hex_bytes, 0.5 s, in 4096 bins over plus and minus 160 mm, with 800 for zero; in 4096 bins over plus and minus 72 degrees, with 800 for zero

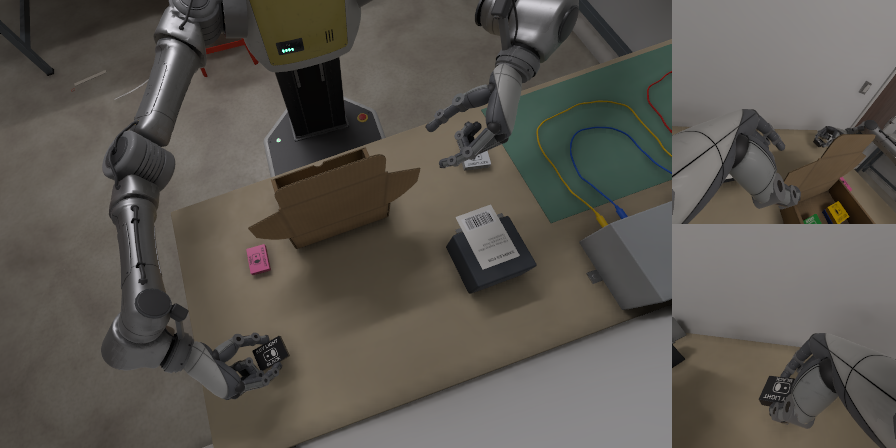R -189 711 13, 62 71 34, 46 2 -89, 23, tips 14 23 134, 16 76 136, 7 48 68, -11 46 60. L 128 532 343, -81 56 -18, -20 3 98, 38, tips 12 -13 134, 16 -89 136, 7 -47 80, -11 -44 71. Base. Camera 765, -8 93 36, 100 9 0

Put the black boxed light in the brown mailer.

7E88047EE800800800EAA8008008008008008008008008008008008008007FB815800800800A1F800800800800800800800800800800800800800800800
